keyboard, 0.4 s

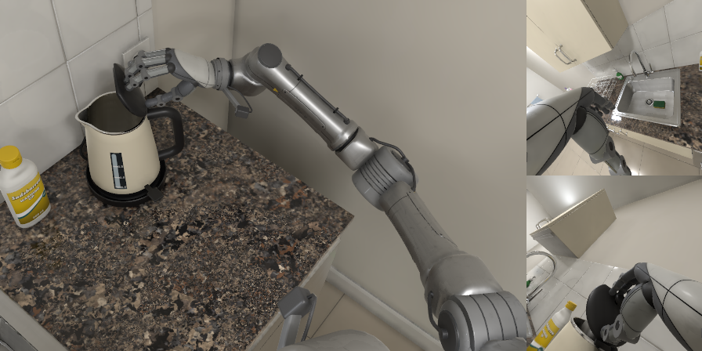R -166 816 806, -86 46 -22, -44 -89 -11, 57, tips 12 10 134, 25 82 136, 7 83 136, -11 82 132. L -25 593 116, 0 100 0, 99 0 13, 104, tips 9 10 133, 25 -112 135, 6 -113 135, -11 -113 131. Camera 1087, 7 80 60, 100 -9 0

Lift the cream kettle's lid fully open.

R> d14 f1 w4 k4 j15 x16 thumb 0 2 0 middle 0 3 0
